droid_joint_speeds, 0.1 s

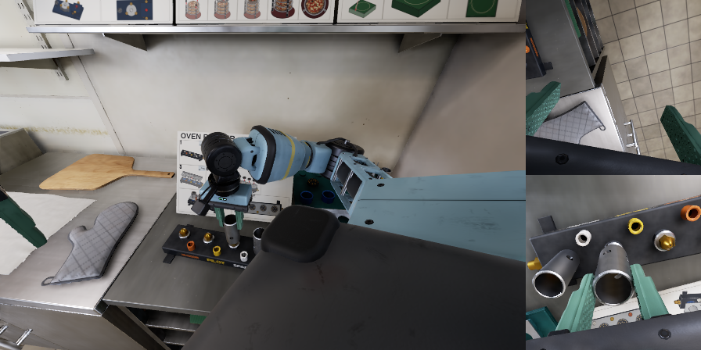R joints 80 63 -56 126 85 -104 125, 381 -297 138, 0 0 -100, 92 40 0, 38. L joints 143 16 -99 90 -57 91 -108, 432 31 340, 0 0 -100, 0 100 0, 110. Torso joints 471. Base. Head -55 36. Camera 121 -72 536, 46 -66 -59, -82 -57 0

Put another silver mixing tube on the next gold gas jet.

[-0.10, 0.01, -0.06, -0.01, -0.12, 0.10, -0.03, 1.00, 0.00, 0.00, 0.00, -0.01, 0.00, 0.00, -0.01, 0.00, 0.000, 0.000, 0.000, 0.00, 0.00, 0.00]
